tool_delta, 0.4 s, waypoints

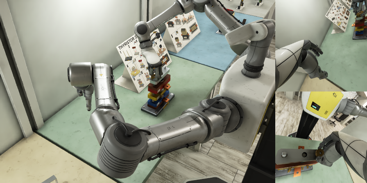R 85 766 1101, 1 100 2, 43 1 -90, 26, tips 15 29 134, 25 71 135, 5 70 135, -12 47 60. L -198 702 834, 0 100 0, 25 0 -97, 69, tips 12 -8 134, 26 -93 136, 7 -93 135, -11 -44 71. Base. Camera 987, 0 62 79, 100 0 0

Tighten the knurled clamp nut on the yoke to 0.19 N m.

R499500499498499573485t503543480i497475490m501480491r500500500 L500500500500500500499t500500500i500500500m500500500r500500500 B500500500
